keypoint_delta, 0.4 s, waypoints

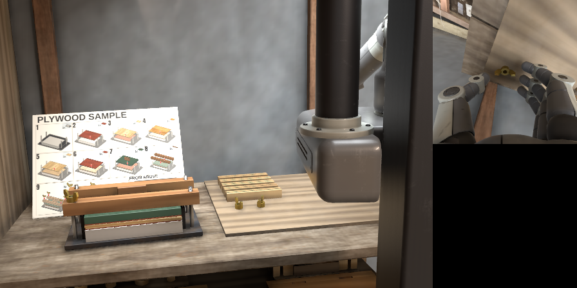R 379 387 1443, -9 99 15, -86 0 -51, 62, tips 0 -44 176, 30 42 178, 0 41 178, -30 41 178. Base. Camera 1265, -1 21 98, 100 3 0

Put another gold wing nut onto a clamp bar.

R499522500505499502497499499t500500500i500500500m500500500r500499500 B500500500
